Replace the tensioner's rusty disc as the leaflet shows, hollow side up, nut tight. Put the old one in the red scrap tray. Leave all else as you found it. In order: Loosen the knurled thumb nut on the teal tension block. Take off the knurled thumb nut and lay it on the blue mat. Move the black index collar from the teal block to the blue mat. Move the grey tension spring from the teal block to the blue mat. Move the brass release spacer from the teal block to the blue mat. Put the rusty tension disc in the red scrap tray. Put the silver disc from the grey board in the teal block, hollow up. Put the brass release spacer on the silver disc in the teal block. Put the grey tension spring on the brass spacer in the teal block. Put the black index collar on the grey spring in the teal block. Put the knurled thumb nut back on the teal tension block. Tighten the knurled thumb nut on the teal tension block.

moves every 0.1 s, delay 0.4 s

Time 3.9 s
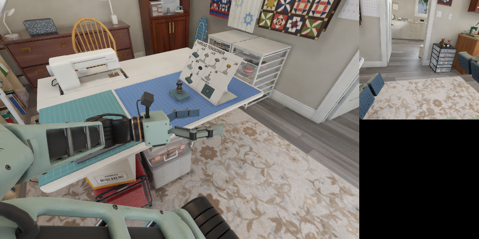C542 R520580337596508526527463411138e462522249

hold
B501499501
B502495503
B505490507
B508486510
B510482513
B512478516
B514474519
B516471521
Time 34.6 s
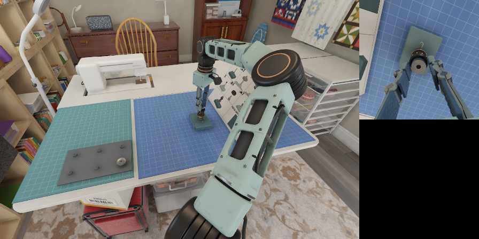C542 R526626416500600500427500431036e554545332

R500499500501553500500
R500499500501553501500e490492499
R500499500501553501500
R501500500501553501500
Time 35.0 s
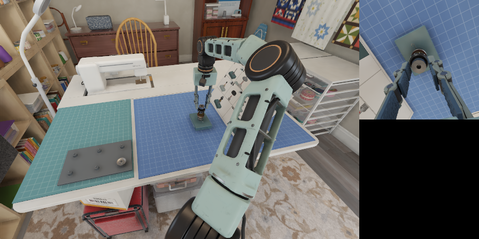C542 R526626416500600500400500506036e549541332

R499499500501553501500e489493500
R500500500500552501500
R500500500500553501500
R500499500501553500500e488493500
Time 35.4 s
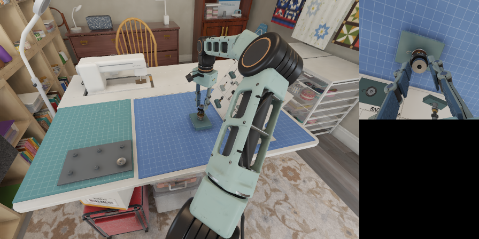C542 R526626416500600500436500577036e544537331

R500499500501552500500
R500500500501542501500
R500500500500530500500
R500500500500516500500
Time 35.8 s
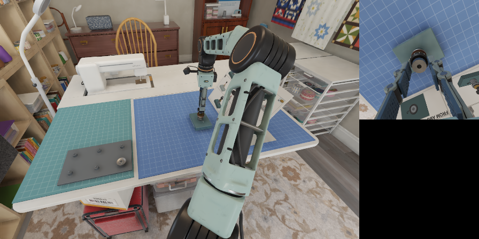C542 R526626416499600500510500599036e538534331

hold
hold
hold
R500500500500488500484
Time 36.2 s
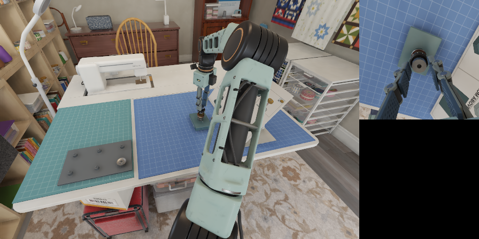C542 R527626416500600500568500573036e534532331

R500500500500475500500e508503500
R501500500499463499500
R500500500499453499500e513506501
R500500500499448499500
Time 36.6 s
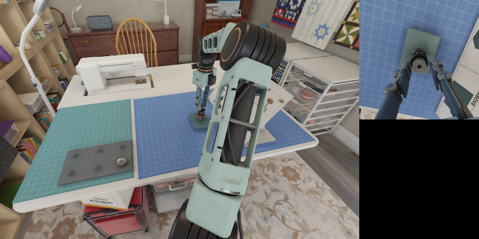C542 R526626416500600500571500570036e534532331

R500500500499446500500
R500501500499446500490e514508500
R500501500499446500500
R500501500499447500500
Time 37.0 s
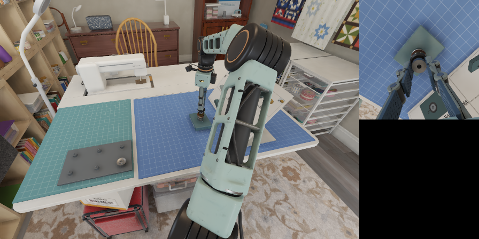C542 R526626416501600500525500597027e538534331

R500501500499447499500e513511502
R500501500499447499500
R500501500498447499500
R500501500499446499500e510510504
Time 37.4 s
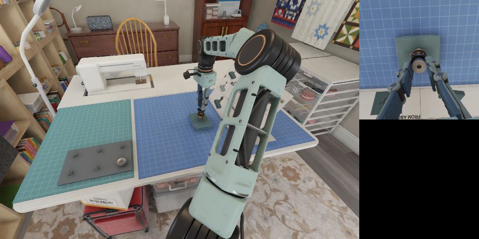C542 R526626416500600501447499585027e543536331

R500501500499446499500
R500501500499448499500e510511503
R499502500499447499500
R499502500500446499500e510512503
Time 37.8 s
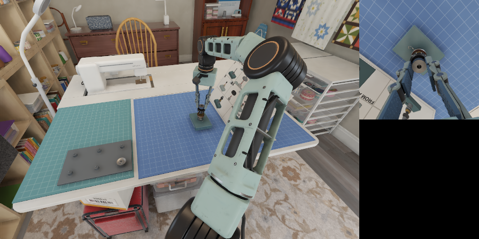C542 R526625416499600501402499521027e548540331

R499502500500446499500
R499502500499447499500
R499502500499447499500e508512503
R499502500499447499500
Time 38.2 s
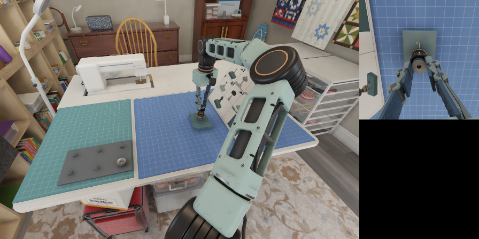C542 R527625416499600500418499443027e553545332

R499502499499447500500e508512502
R499502499499446500500
R499502499499446500500e508513503
R499502499498446500500
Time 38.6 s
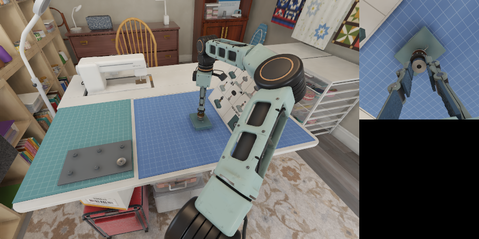C542 R527625416500600500486500401027e557549334

R499502499498446499500
R499502499498447499500e503512504
R499502499499448499500
R499502499499458499500
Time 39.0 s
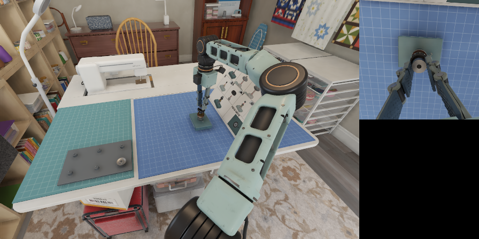C542 R527625416500600501562501421027e560554334

R499502499499470499500
R499502499499484499500e501506503
hold
hold
